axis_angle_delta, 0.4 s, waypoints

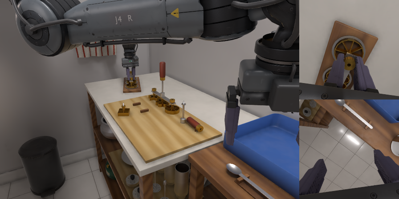R 530 -377 237, 9 13 -99, 96 -28 5, 94. L 238 537 78, 0 0 -100, -96 -28 0, 22. Base. Camera 347 -641 417, 0 92 -38, 100 -1 -3

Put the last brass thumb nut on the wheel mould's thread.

right position: 0.0 0.0 0.0
left position: -0.2 -0.1 -0.4; rotation: 0.49 -0.14 0.86 0.2; gripper: 3.4
